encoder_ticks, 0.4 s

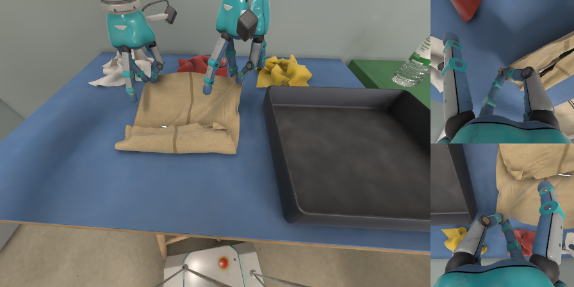R joints 70 33 -72 92 77 -86 40, 449 -100 106, -1 0 -100, 85 53 -1, 0, tips 0 -6 125, 75 0 122, 0 3 127, -75 0 122. L joints 76 25 -80 66 -97 77 -48, 526 93 73, 0 0 -100, -26 -96 -1, 0, tips 0 13 122, 85 0 118, 0 0 124, -75 0 122. Torso joints 491. Base. Head -9 52. Camera 151 -11 278, 61 -9 -79, -15 -99 0
2849,2428,1234,3099,2923,1064,2500,0,0,-6,125,75,0,122,0,3,127,-75,0,122,2917,2328,1133,2802,944,2922,1496,0,0,13,122,85,0,118,0,0,124,-75,0,122,491,0,0,2048,1950,2636

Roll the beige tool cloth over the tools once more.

2852,2439,1241,3158,2928,1046,2547,0,0,11,114,76,0,122,0,-22,109,-76,0,121,2930,2389,1140,2929,950,2947,1564,0,0,1,116,86,0,117,0,19,109,-75,0,122,491,0,0,2048,1950,2636
